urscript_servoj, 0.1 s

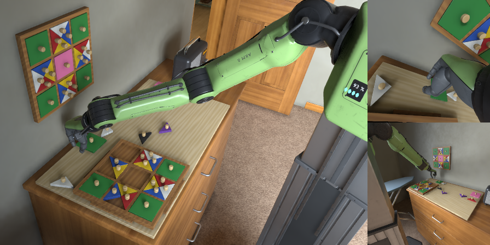R joints 16 40 57 -64 72, 456 -615 76, 1 -6 -100, 16 -99 6, 12, tips 15 27 124, 16 66 126, 6 43 74, -10 40 66. Torso joints 877. Base. Camera 775 125 802, -58 -54 -61, -74 67 11
servoj([0.2861, 0.6983, 0.9987, -1.1198, 1.2635])
rq_move(222)
set_thumb([0.015, 0.027, 0.124])
set_index([0.016, 0.066, 0.126])
set_middle([0.006, 0.043, 0.074])
set_ring([-0.010, 0.040, 0.066])
set_torso([0.877])
set_base([0.000, 0.000, 0.0000])

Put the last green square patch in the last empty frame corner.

servoj([0.2846, 0.6983, 1.0007, -1.1172, 1.2665])
set_index([0.015, 0.066, 0.125])
set_ring([-0.010, 0.040, 0.065])
set_base([0.000, 0.000, -0.0848])
